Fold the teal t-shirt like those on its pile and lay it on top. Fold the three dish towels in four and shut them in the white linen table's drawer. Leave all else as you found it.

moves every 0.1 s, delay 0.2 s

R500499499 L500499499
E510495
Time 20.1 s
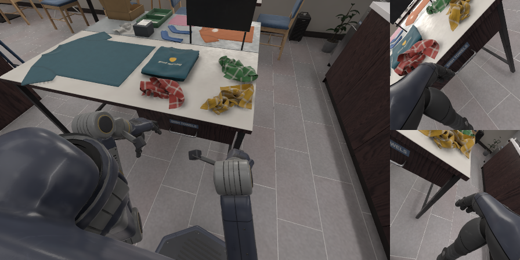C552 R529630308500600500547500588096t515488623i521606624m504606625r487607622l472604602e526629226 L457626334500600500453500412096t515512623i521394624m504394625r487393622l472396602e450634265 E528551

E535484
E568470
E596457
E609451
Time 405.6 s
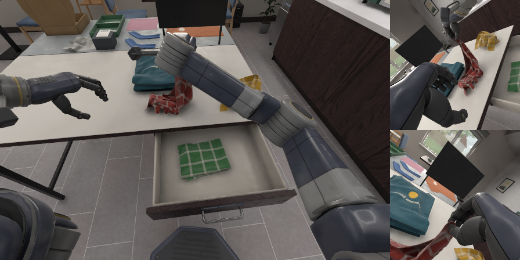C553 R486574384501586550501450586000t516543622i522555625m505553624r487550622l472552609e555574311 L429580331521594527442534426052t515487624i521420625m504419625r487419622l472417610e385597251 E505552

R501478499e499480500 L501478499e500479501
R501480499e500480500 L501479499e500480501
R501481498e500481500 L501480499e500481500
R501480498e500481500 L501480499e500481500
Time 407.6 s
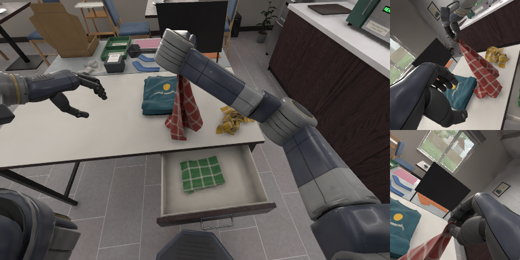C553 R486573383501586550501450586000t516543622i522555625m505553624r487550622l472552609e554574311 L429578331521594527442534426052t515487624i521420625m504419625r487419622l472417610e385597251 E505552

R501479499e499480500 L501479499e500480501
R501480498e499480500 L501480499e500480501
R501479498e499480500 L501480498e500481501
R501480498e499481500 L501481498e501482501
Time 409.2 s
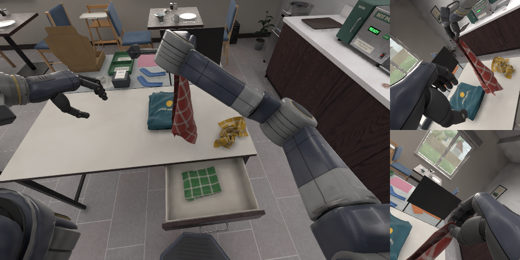C553 R486574383501586550501450586000t516543622i522555625m505553624r487550622l472552609e555575311 L429579332521594527442534426052t515487624i521420625m504419625r487419622l472417610e385598251 E505552

R501493499e499494500 L502493498e500493501
hold
L500498499
R501498498
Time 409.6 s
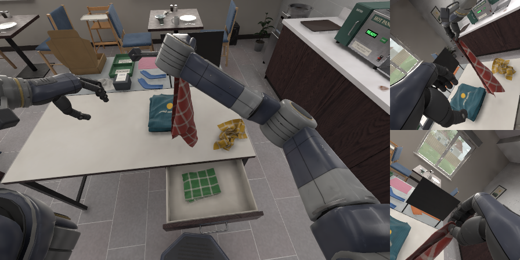C553 R486575384501586550501450586000t516543622i522555625m505553624r487550622l472552609e555575311 L429580331521594527442534426052t515487624i521420625m504419625r487419622l472417610e385598250 E505552

hold
hold
hold
hold
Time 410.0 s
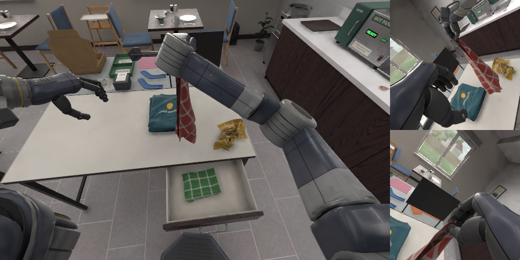C553 R486575383501586550501450586000t516543622i522555625m505553624r487550622l472552609e555575311 L429580331521594527442534426052t515487624i521420625m504419625r487419622l472417610e386598250 E505552

hold
hold
hold
hold
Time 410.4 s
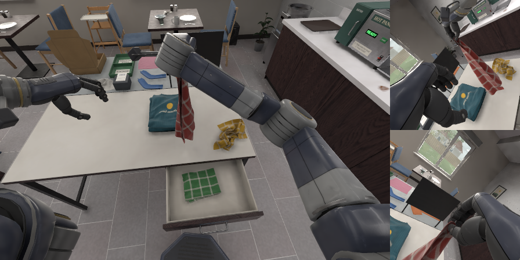C553 R486575383501586550501450586000t516543622i522555625m505553624r487550622l472552609e555574311 L429580331521594527442534426052t515487624i521420625m504419625r487419622l472417610e385598250 E505552

hold
hold
hold
hold
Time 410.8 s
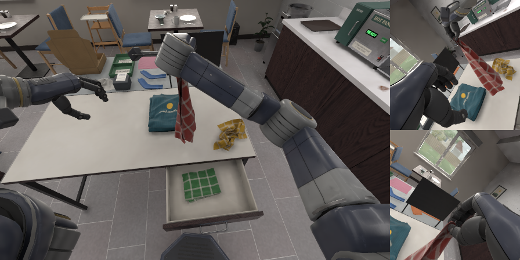C553 R486575383501586550501450586000t516543622i522555625m505553624r487550622l472552609e555574311 L429580331521594527442534426052t515487624i521420625m504419625r487419622l472417610e385598250 E505552

hold
hold
hold
hold
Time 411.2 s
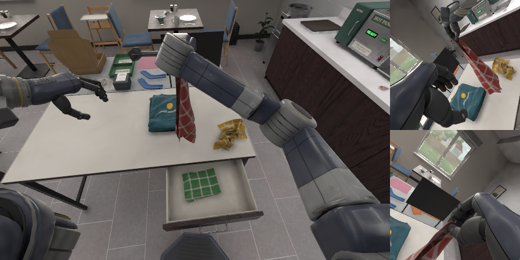C553 R486575383501586550501450586000t516543622i522555625m505553624r487550622l472552609e555574311 L429580331521594527442534426052t515487624i521420625m504419625r487419622l472417610e385598250 E505552

hold
hold
hold
hold
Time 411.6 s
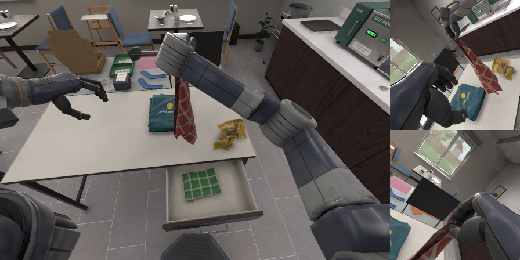C553 R486575383501586550501450586000t516543622i522555625m505553624r487550622l472552609e555574311 L429580331521594527442534426052t515487624i521420625m504419625r487419622l472417610e385598250 E505552

hold
hold
hold
hold
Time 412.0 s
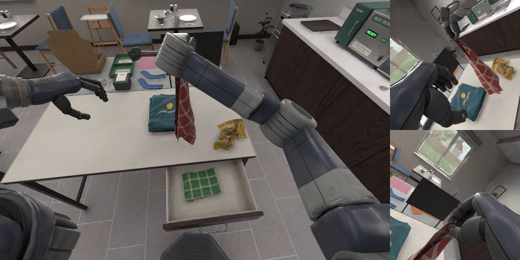C553 R486575383501586550501450586000t516543622i522555625m505553624r487550622l472552609e555574311 L429580331521594527442534426052t515487624i521420625m504419625r487419622l472417610e385598250 E505552

hold
hold
hold
hold
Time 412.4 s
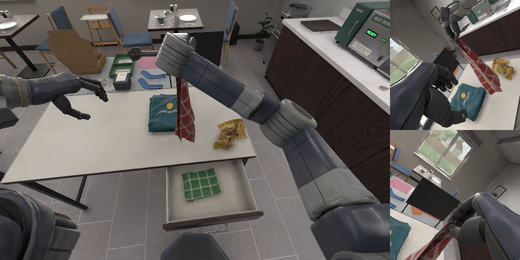C553 R486575383501586550501450586000t516543622i522555625m505553624r487550622l472552609e555574311 L429580331521594527442534426052t515487624i521420625m504419625r487419622l472417610e385598250 E505552

hold
hold
hold
hold
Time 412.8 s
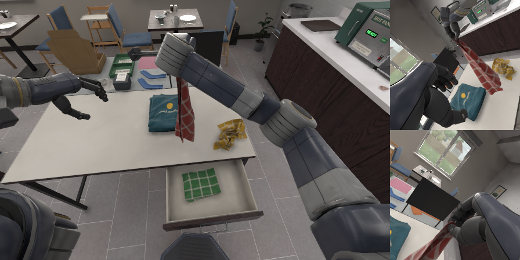C553 R486575383501586550501450586000t516543622i522555625m505553624r487550622l472552609e555574311 L429580331521594527442534426052t515487624i521420625m504419625r487419622l472417610e385598250 E505552

hold
hold
hold
hold
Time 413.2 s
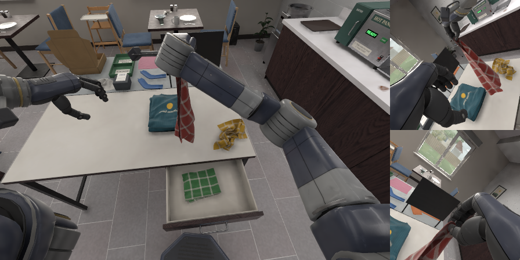C553 R486575383501586550501450586000t516543622i522555625m505553624r487550622l472552609e555574311 L429580331521594527442534426052t515487624i521420625m504419625r487419622l472417610e385598250 E505552

B500504501
B501511502
B501520504
B502529507
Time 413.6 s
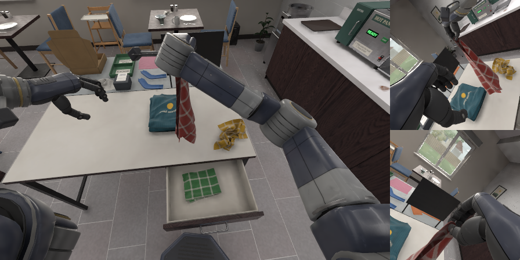C553 R486575383501586550502450586000t516543622i522555625m505553624r487550622l472552609e554574311 L429580331521594527442534426052t515487624i521420625m504419625r487419622l472417610e385598250 E505552

B502537509
B502544510
B502549511
R499499498500500500500 B503552512
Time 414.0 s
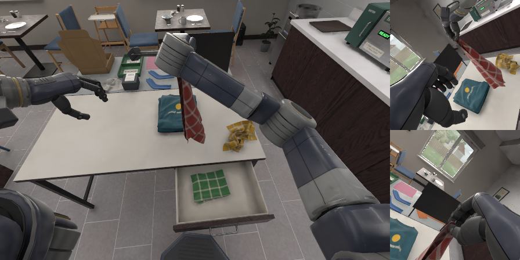C553 R486575384501586550502450586000t516543622i522555625m505553624r487550622l472552609e556574310 L429580331521594527442534426052t515487624i521420625m504419625r487419622l472417610e387598250 E505552

B503554512
B503555512
B503554512
B503551512
